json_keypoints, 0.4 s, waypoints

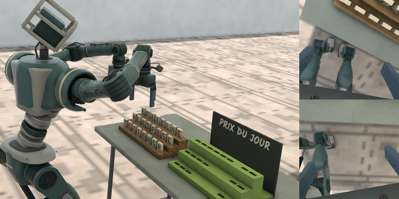R 251 -387 316, 0 0 -100, 0 -100 0, 110. L 411 -66 259, 0 0 -100, 0 -100 0, 110. Base. Camera -922 -1521 846, 70 65 -31, 69 -72 4
{"right": {"points": [251.0, -386.6, 435.9, 251.0, -321.7, 315.8, 251.0, -451.7, 315.9]}, "left": {"points": [411.1, -65.5, 378.6, 411.1, -130.6, 258.6, 411.0, -0.6, 258.6]}, "base": [0.0, 0.0, 0.000]}

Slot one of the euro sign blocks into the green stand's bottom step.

{"right": {"points": [251.2, -387.1, 435.6, 251.2, -322.2, 315.5, 251.2, -452.2, 315.6]}, "left": {"points": [411.3, -65.9, 378.4, 411.4, -130.9, 258.4, 411.2, -0.9, 258.5]}, "base": [30.7, -62.1, 0.015]}
